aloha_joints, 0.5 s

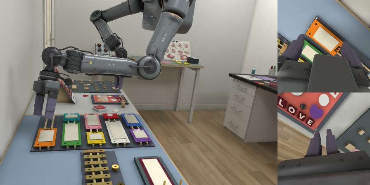R joints 68 36 -126 129 -59 -44 -52, 186 -175 882, 0 0 -100, 74 -67 0, 17. L joints 19 16 -6 80 1 -91 26, 567 391 927, 13 30 -95, 45 -87 -21, 94. Torso joints 637. Base. Camera 475 1273 1276, -27 -92 -27, -96 25 10
[0.338, 0.285, -0.110, 1.399, 0.020, -1.590, 0.458, 1.00, 1.187, 0.631, -2.201, 2.250, -1.025, -0.766, -0.907, 0.18, 0.637, 0.000, 0.000, 0.000]

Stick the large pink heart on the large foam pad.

[0.338, 0.286, -0.111, 1.398, 0.020, -1.590, 0.458, 1.00, 1.232, 1.169, -2.339, 2.290, -0.683, -0.741, -2.052, 0.18, 0.637, 0.000, 0.000, 0.000]
